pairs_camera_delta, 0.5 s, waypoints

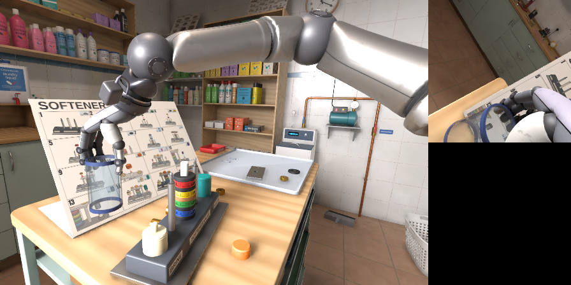R -191 42 365, -2 98 19, -95 -8 31, 48, tips 13 10 104, 18 71 105, 3 70 105, -11 65 102. Base. Camera 271, 3 -98 -19

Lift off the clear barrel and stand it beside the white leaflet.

position x=-14 y=+75 z=+11 rotation rx=+0.0 ry=+0.0 rz=+0.5 grip=-15 thumb thumb_x=+0 thumb_y=+12 thumb_z=-1 index index_x=+0 index_y=-8 index_z=-1 middle middle_x=+0 middle_y=-5 middle_z=+0 ring ring_x=+0 ring_y=+0 ring_z=+0 | base forward=+0 left=+0 turn_left=+0.0
